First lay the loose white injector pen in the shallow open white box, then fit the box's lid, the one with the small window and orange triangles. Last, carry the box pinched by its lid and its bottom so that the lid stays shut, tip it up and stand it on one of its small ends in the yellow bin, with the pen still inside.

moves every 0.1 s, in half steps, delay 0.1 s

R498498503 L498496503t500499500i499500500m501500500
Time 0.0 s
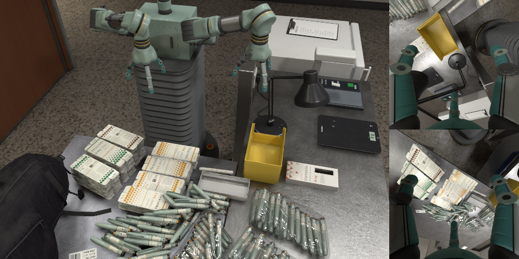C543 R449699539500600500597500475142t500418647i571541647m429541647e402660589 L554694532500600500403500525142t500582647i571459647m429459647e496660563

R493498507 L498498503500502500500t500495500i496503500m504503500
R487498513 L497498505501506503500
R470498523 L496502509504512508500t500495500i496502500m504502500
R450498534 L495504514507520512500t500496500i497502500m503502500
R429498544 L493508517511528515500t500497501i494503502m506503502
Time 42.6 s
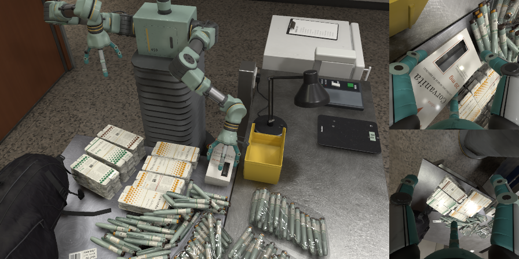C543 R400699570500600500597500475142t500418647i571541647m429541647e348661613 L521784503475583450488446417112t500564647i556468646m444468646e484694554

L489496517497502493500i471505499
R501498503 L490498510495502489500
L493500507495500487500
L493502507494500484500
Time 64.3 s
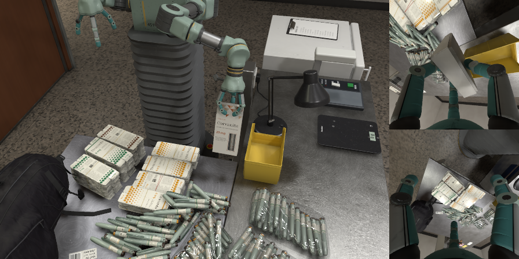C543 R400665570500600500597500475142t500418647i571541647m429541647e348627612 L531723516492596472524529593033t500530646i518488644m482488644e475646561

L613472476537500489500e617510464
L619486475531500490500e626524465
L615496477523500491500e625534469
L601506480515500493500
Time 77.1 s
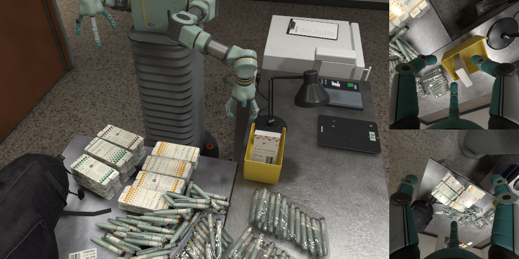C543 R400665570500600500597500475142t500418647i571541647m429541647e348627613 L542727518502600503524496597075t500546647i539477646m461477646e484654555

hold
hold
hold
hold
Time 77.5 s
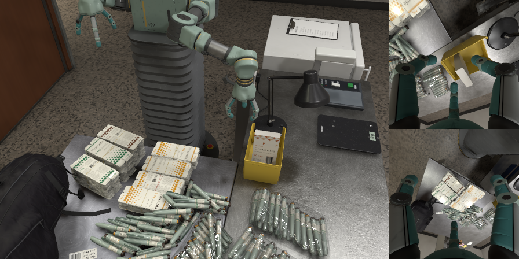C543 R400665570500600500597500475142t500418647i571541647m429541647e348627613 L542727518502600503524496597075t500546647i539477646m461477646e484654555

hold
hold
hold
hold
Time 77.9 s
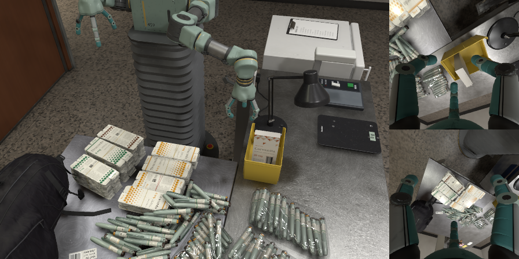C543 R400665570500600500597500475142t500418647i571541647m429541647e348627613 L542727518502600503524496597075t500546647i539477646m461477646e484654555

done
